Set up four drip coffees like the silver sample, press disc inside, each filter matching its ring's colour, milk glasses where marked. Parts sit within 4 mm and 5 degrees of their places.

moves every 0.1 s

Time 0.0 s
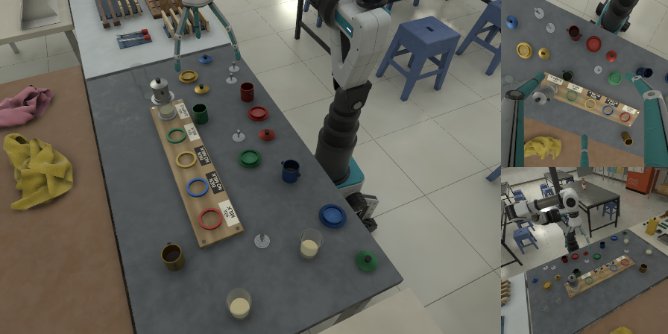C551 R465632462500600500527500404175t500404700i583548700m417548700e485574550

R502499499
R501500499
hold
Re499498501
Re500495502
Re500491502
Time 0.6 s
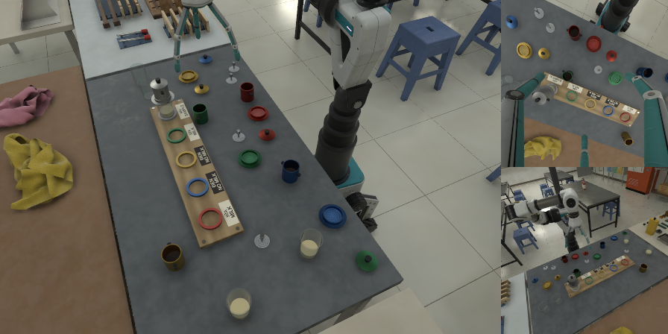C551 R465632462500600500527500404175t500404700i583548700m417548700e485573550

Re499490502
Re499489502
Re499488502
Re499487503
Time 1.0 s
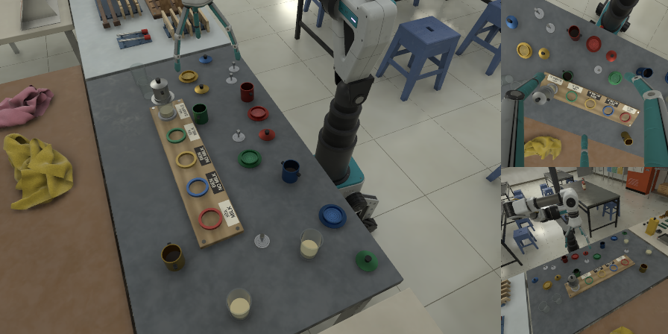C551 R465632462500600500527500404175t500404700i583548700m417548700e485569551

Re499485503
Re499484503
Re498484502
Re498484502
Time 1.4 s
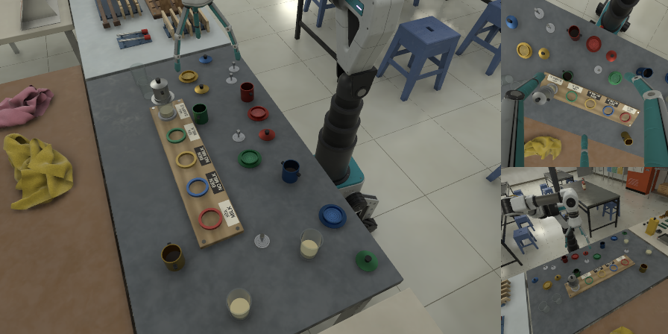C551 R465632462500600500527500404175t500404700i583548700m417548700e485563551

Re498484502
Re498484502
Re498484502
Re497485502
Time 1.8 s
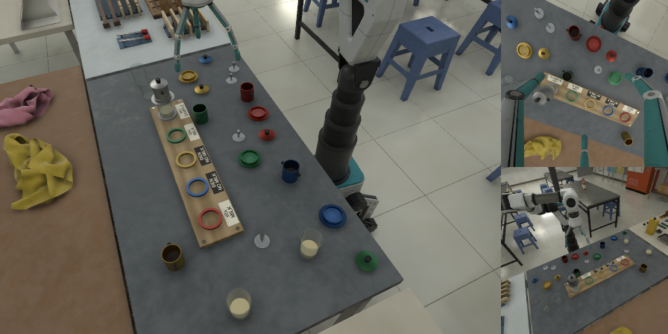C551 R465632462500600500527500404175t500404700i583548700m417548700e485558552

Re497487501
Re497489501
R502499500
Re499494501
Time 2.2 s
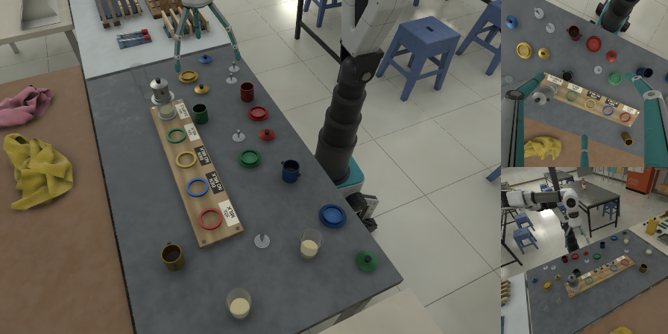C551 R465632462500600500527500404175t500404700i583548700m417548700e484553552

R502498500
hold
hold
hold
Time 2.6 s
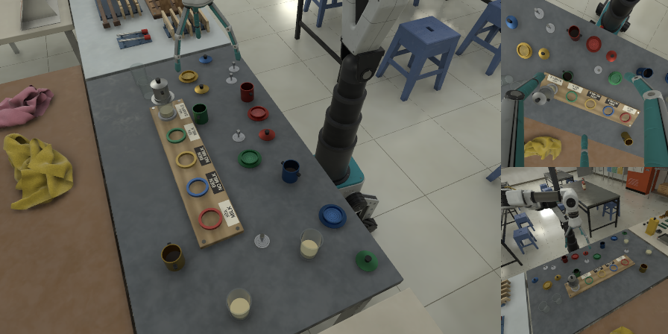C551 R465632462500600500527500404175t500404700i583548700m417548700e484552552

B500500501
B503502510
B508504527
B513507545
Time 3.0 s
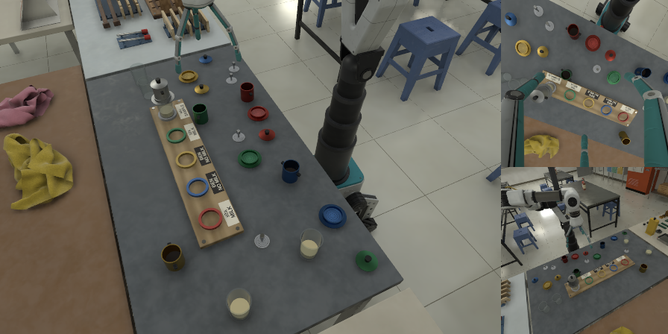C551 R465631458500600499530499405175t500404700i583548700m417548700e481552547

R500500495 B516509558
B517510562
B516510559
B513508547
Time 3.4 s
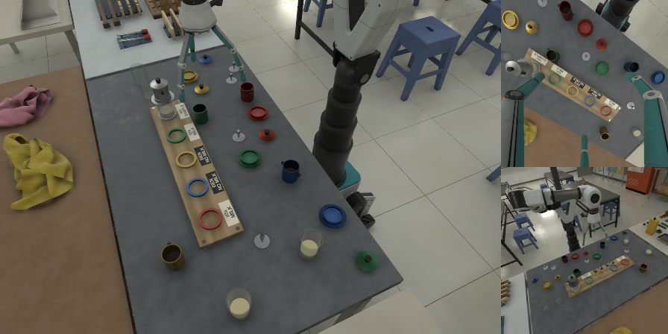C551 R469632431500600500546500411175t500404700i583548700m417548700e470552522

B508504530
hold
hold
hold
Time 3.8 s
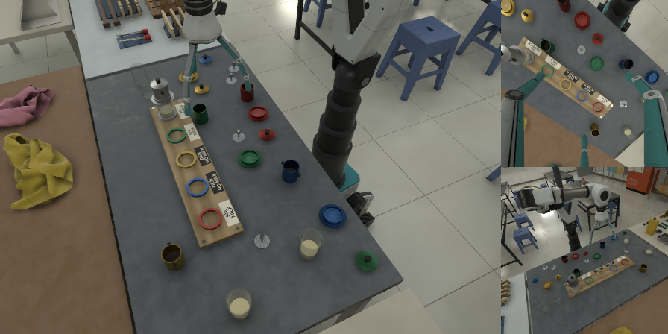C551 R471632423500600500551500414175t500404700i583548700m417548700e467552515

hold
hold
hold
hold
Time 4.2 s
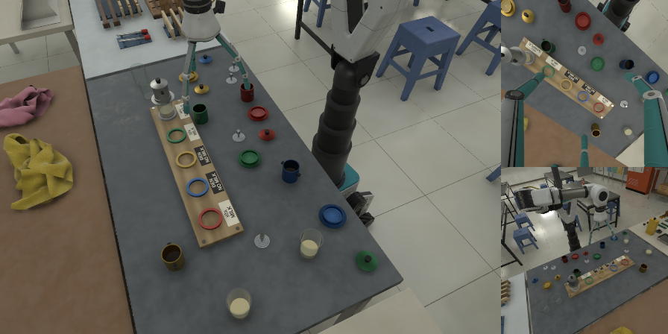C551 R471632424500600500551500414175t500404700i583548700m417548700e467552515

hold
hold
hold
R495503508t500504500i496498500m504498500
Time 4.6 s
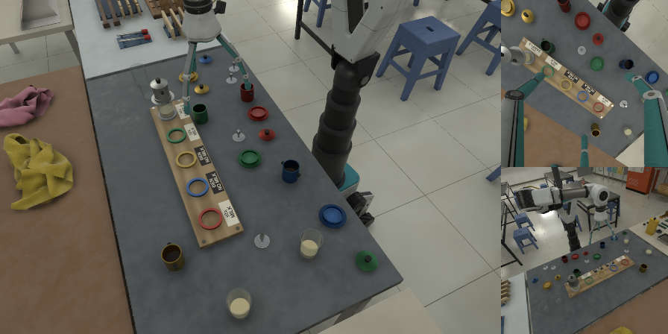C551 R471632423500600500551500414175t500404700i583548700m417548700e467552515

R488508517t500510500i492495500m509495500
R476515531t500512500i490494500m510494500
R468520543t500511500i490495500m509494500e488515543
R461522550t500511500i490495500m509495500e489516550
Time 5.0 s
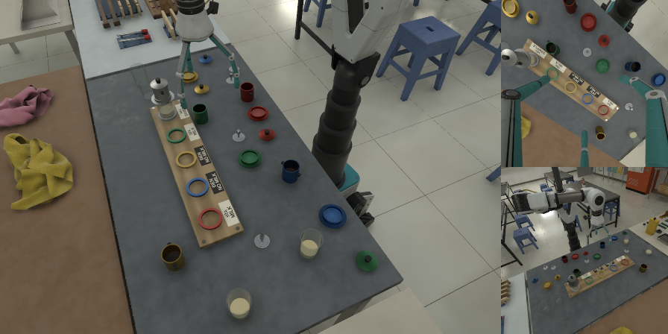C551 R466635429500600500551500414156t500416700i573542700m427542700e464555523

R459523554t500511500i491495500m510495500e491517552
R458522554t500511500i491494500m510495500e493519552
R458522555t500511500i491494500m509494500e495521551
R458522555t500511500i491494500m509494500e498520550
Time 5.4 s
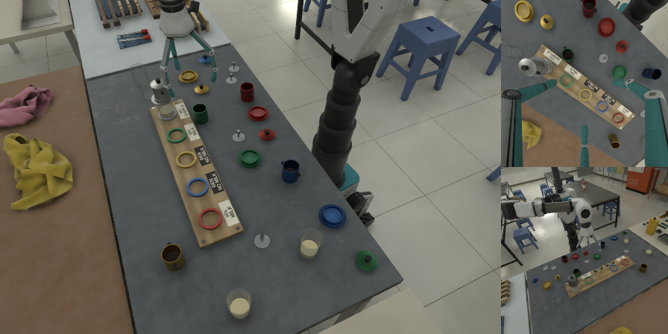C551 R451643449501600499551499414124t500432700i559534700m441534700e462561540

R458522555t500511500i490495500m510494500
R458521555t500511500i490495500m510495500
R457520555t500511500i490494500m510495500
R457520555t500501500i499499500m501500500e505520541
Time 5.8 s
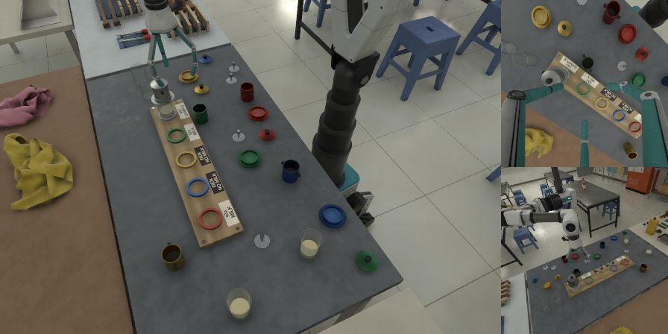C551 R437651467501600499551499414094t500447700i547527700m453527700e462568555

R457521556t500505499i493496499m507496499e506520538
R458520555t500502500i498499500m502499500e507517534
R458520555t500505500i496498500m504497500e508518533
R458520555t500504500i496497500m504497500e507518528
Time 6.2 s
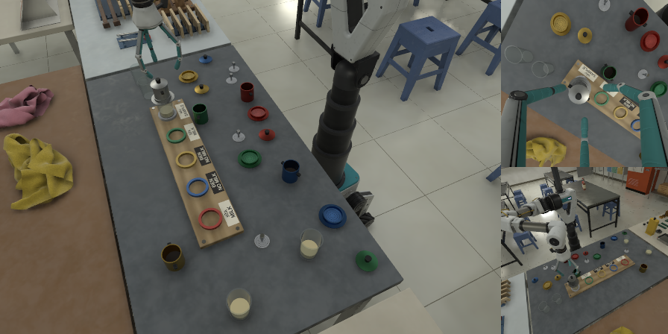C551 R423658485501600499551499414086t500451700i543525700m457525700e465574566

R457521555t500508499i490494499m510494499e507517525
R458522555t500499500i499500500m501500500e507516522
R457522555t500497500i503502500m497502500e505516517
R458524555e504514513
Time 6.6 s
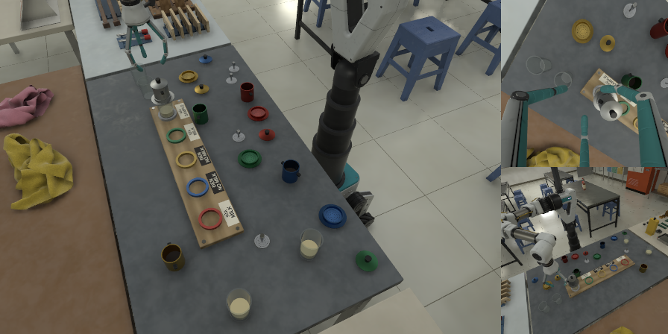C551 R410664501501600499551499414076t500454699i538522699m463522699e467579574

R458525554i502501500
R459527553
R460529552
R462533549
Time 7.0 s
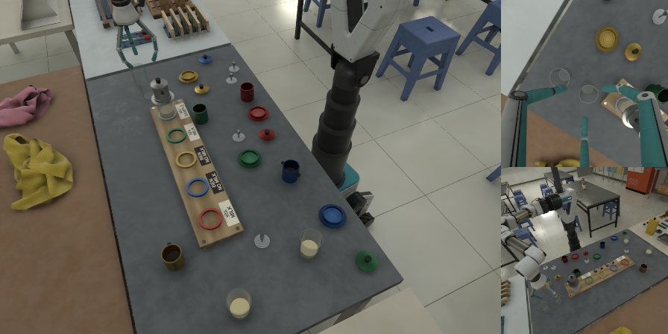C551 R395674521501600500551499414082t500452699i541524699m459524699e467583576

R466536544
R476534532e494516489
R486530519e494512491
R495519508
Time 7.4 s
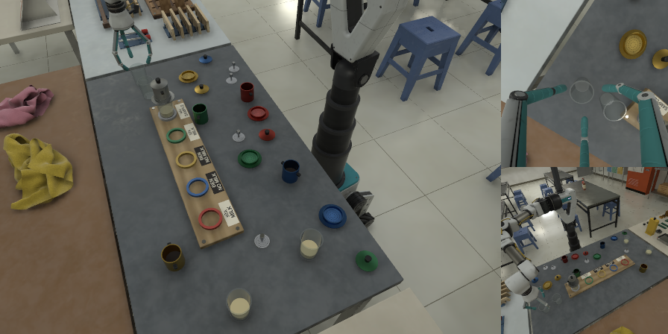C551 R385686533501600500551499414082t500452699i541524699m459524699e465589573

hold
hold
R502499500500500501500
R502498500
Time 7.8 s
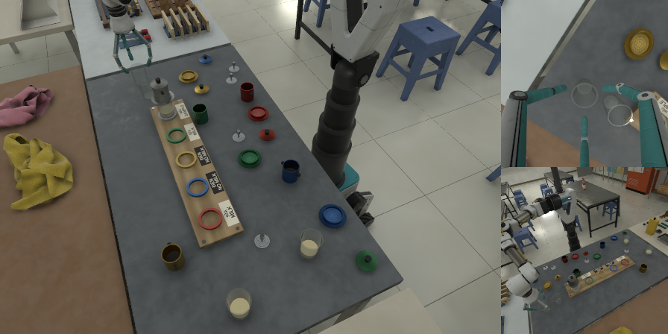C551 R385688534500600500551500414082t500452699i541524699m459524699e465589573

hold
hold
hold
hold
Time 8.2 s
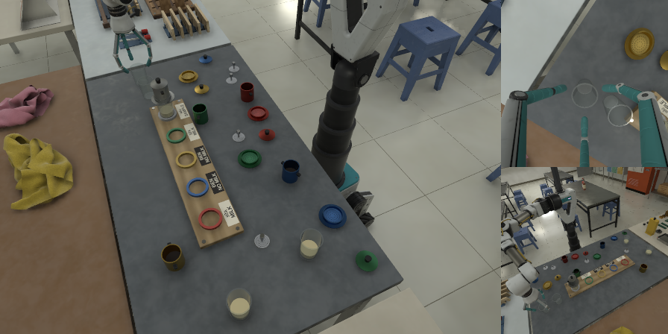C551 R385688534500600500551500414082t500452699i541524699m459524699e465589573

R503497499
hold
R503497499
R503497499
